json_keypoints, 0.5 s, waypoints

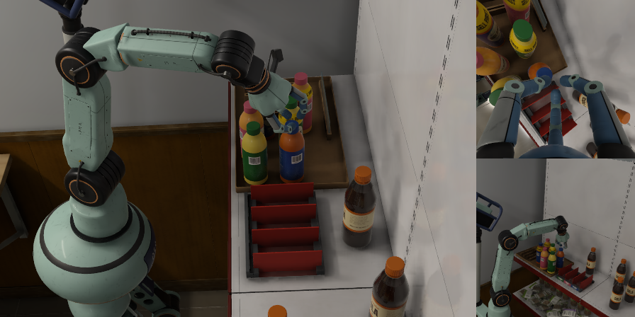R 479 -78 212, 47 21 -86, 58 -81 11, 18, tips 0 -17 146, 14 8 146, -15 9 146. Base. Camera 393 -1190 1199, -3 71 -70, 100 -2 -6
{"arm": {"points": [422.6, -103.9, 315.0, 467.8, -63.1, 209.9, 489.6, -93.8, 214.2], "thumb": [0.0, -17.4, 146.0], "index": [14.3, 8.2, 146.4], "middle": [-14.6, 8.7, 146.0]}, "base": [0.0, 0.0, 0.000]}

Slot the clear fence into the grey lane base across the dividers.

{"arm": {"points": [523.9, 50.9, 328.4, 528.2, 79.2, 210.4, 562.9, 65.4, 214.3], "thumb": [0.0, -17.2, 146.0], "index": [14.5, 8.2, 146.4], "middle": [-13.9, 8.9, 146.0]}, "base": [-0.1, 0.0, 0.000]}
